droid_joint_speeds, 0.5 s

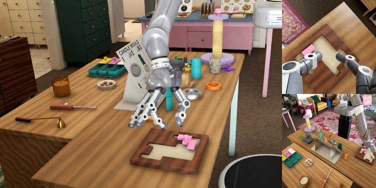R joints -40 63 15 83 19 36 -33, 387 584 122, -27 39 -88, 70 71 10, 33, tips 0 -29 176, 30 124 158, 0 28 178, -30 123 157. Torso joints 886. Base. Camera 115 1490 613, 35 -86 -38, -93 -35 -6

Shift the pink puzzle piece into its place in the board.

[0.09, -0.17, 0.14, 0.50, 0.55, -0.74, 0.40, 0.76, 0.000, 0.000, 0.000, 0.000, 0.004, -0.003, 0.000, 0.000, 0.000, 0.000, 0.000, 0.000, 0.000, 0.000, 0.000, 0.000]
